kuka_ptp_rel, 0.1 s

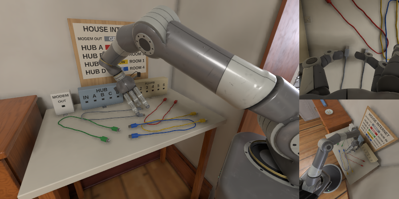R joints -17 57 -37 66 -25 99 173, 654 -132 869, -36 -36 -86, -80 59 9, 30, tips 0 -28 158, 30 125 156, 0 26 160, -30 125 156. Torso joints 658. Base. Camera 164 402 1223, 55 -72 -42, -79 -61 1

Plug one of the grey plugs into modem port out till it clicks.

PTP_REL {A1 0.05, A2 0.75, A3 0.37, A4 0.07, A5 1.13, A6 -1.61, A7 0.72}
GRIP(30.1)
